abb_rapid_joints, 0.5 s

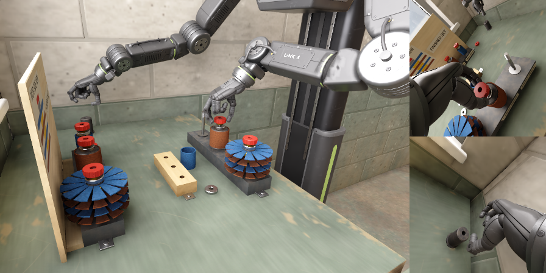R joints 24 25 -24 65 -2 -44 48, 619 -338 103, 17 -7 -98, 91 -38 18, 26, tips 13 13 90, 13 66 91, 5 36 63, -9 33 56, -18 33 50. L joints 17 32 -80 123 -10 -76 64, 293 12 125, 0 0 -100, -93 37 0, 36, tips 13 -15 104, 19 -63 106, 5 -64 106, -8 -34 55, -18 -32 50. Torso joints 933. Base. Camera 658 595 358, -44 -81 -39, -88 46 4
T_ROB_R: MoveAbsJ [24.4,25.0,-23.7,65.2,-2.3,-43.9,48.1], vmax, fine, tool0;
T_ROB_R: g_MoveTo 25.5;
T_ROB_R: Set_thumb [12.8,12.9,90.2];
T_ROB_R: Set_index [13.3,65.8,91.2];
T_ROB_R: Set_middle [5.3,36.3,62.9];
T_ROB_R: Set_ring [-8.6,33.5,55.7];
T_ROB_R: Set_little [-18.0,32.9,50.3];
T_ROB_L: MoveAbsJ [17.4,31.8,-80.4,122.7,-10.5,-76.3,64.0], vmax, fine, tool0;
T_ROB_L: g_MoveTo 36.2;
T_ROB_L: Set_thumb [12.8,-14.8,104.5];
T_ROB_L: Set_index [19.4,-63.4,105.7];
T_ROB_L: Set_middle [5.4,-64.0,105.8];
T_ROB_L: Set_ring [-8.5,-33.9,55.4];
T_ROB_L: Set_little [-18.1,-32.3,50.1];
Set_torso [932.6];
Set_base [0.0,0.0,0.0];

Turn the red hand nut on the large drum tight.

T_ROB_R: g_MoveTo 25.7;
T_ROB_R: Set_thumb [12.7,13.0,90.1];
T_ROB_R: Set_index [13.0,66.1,91.1];
T_ROB_R: Set_middle [5.3,36.3,63.0];
T_ROB_R: Set_ring [-8.7,33.4,55.7];
T_ROB_R: Set_little [-17.8,32.9,50.4];
T_ROB_L: MoveAbsJ [17.4,31.6,-80.4,122.8,-10.5,-76.5,63.9], vmax, fine, tool0;
T_ROB_L: g_MoveTo 25.5;
T_ROB_L: Set_thumb [12.8,-19.8,104.5];
T_ROB_L: Set_index [19.9,-56.9,105.7];
T_ROB_L: Set_middle [5.4,-57.6,105.8];
T_ROB_L: Set_little [-17.9,-32.3,50.2];
